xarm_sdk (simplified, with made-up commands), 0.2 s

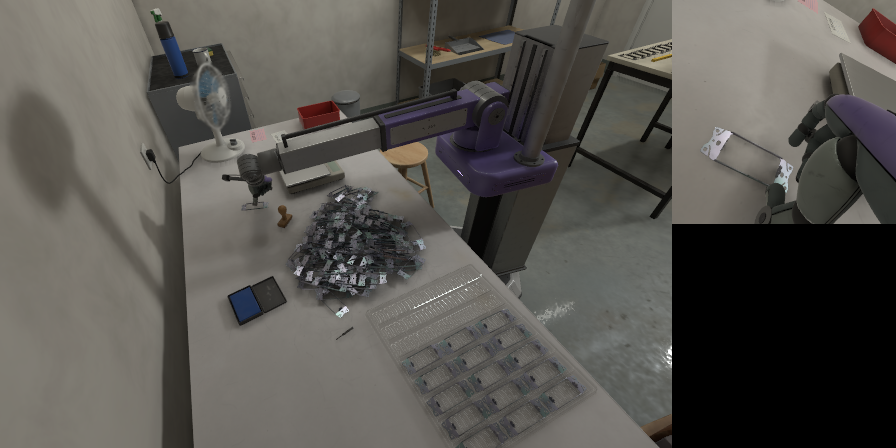R 845 -110 40, 14 4 -99, -25 -96 -7, 22, tips 17 19 106, 16 77 105, 7 36 86, -8 31 78, -18 32 70. Base. Camera 736 954 819, -12 -73 -68, -97 24 -9
arm.set_servo_cartesian([844.6, -110.4, 40.1, -175.8, -7.1, -15.3])
arm.set_gripper_position(205)
arm.move_thumb(16.6, 19.1, 105.7)
arm.move_index(16.4, 76.6, 105.1)
arm.move_middle(6.7, 36.5, 86.1)
arm.move_ring(-8.3, 30.9, 78.4)
arm.move_little(-18.0, 32.3, 70.2)
base.move(0.0, 0.0, 0.0)

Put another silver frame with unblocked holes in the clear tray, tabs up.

arm.set_servo_cartesian([855.1, -120.1, 13.0, -179.8, -7.8, -9.8])
arm.set_gripper_position(204)
arm.move_thumb(16.5, 18.8, 106.0)
arm.move_index(16.3, 76.2, 105.1)
arm.move_middle(6.6, 36.6, 86.3)
arm.move_ring(-8.3, 30.8, 78.0)
arm.move_little(-17.7, 32.5, 70.9)
base.move(0.0, 0.1, 0.0)
